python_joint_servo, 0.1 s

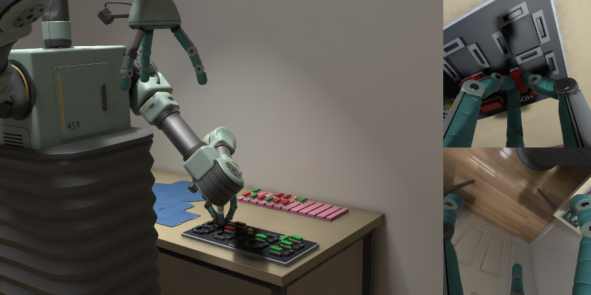R joints 119 22 -78 103 -106 133 129, 382 -67 507, 0 0 -100, 0 100 0, 142, tips 0 -82 147, 71 41 147, -71 41 147. L joints 49 -5 110 133 2 -129 -82, 150 435 36, 0 -1 -100, -100 -2 0, 5, tips 0 14 145, 7 -6 143, -2 -7 145. Torso joints 457. Base. Camera 1074 -831 590, -57 79 -21, 81 58 -3
right.servo_j([2.079, 0.393, -1.356, 1.796, -1.856, 2.318, 2.250])
right.gripper.move(0.142)
right.move_thumb(0.000, -0.082, 0.147)
right.move_index(0.071, 0.041, 0.147)
right.move_middle(-0.071, 0.041, 0.147)
left.servo_j([0.849, -0.089, 1.917, 2.320, 0.029, -2.259, -1.437])
left.gripper.move(0.005)
left.move_thumb(0.000, 0.014, 0.145)
left.move_index(0.007, -0.006, 0.143)
left.move_middle(-0.002, -0.007, 0.145)
torso.move(0.457)
base.move(0.000, 0.000, 0.000)

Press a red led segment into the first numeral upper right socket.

right.servo_j([2.080, 0.387, -1.358, 1.790, -1.857, 2.318, 2.249])
left.servo_j([0.815, -0.107, 1.931, 2.269, 0.045, -2.208, -1.423])
left.gripper.move(0.046)
left.move_thumb(0.000, -0.022, 0.118)
left.move_index(-0.027, 0.017, 0.104)
left.move_middle(0.033, 0.020, 0.098)
